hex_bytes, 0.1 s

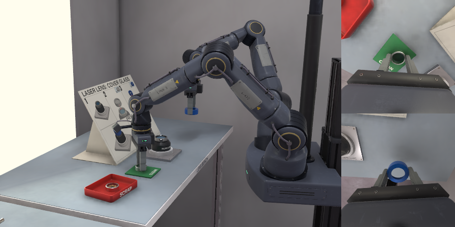R 94 434 1774, 0 100 0, 21 0 98, 56. L -97 545 1406, 0 100 0, -27 0 96, 41. Base. Camera 569, 0 25 97, 100 -1 0

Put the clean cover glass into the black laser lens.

80080080080080080093F7FF8007AD8057F8800ACF800800800
